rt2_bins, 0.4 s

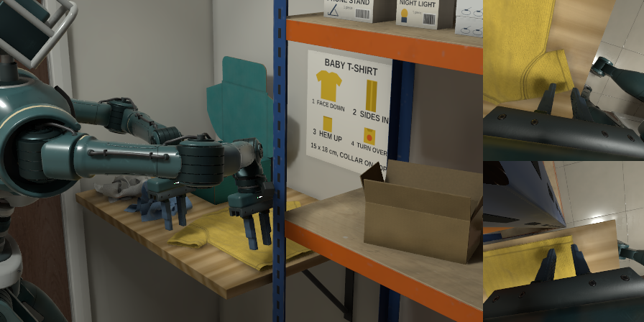R 509 -233 61, 6 -22 -97, -97 -26 0, 30. L 380 -20 50, 3 -10 -99, -96 -27 -1, 30. Base. Camera -142 -1596 754, 39 87 -31, 91 -41 -1

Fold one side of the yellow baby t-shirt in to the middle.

0 130 121 104 128 128 128 186 129 123 111 130 130 128 185 128 128 128
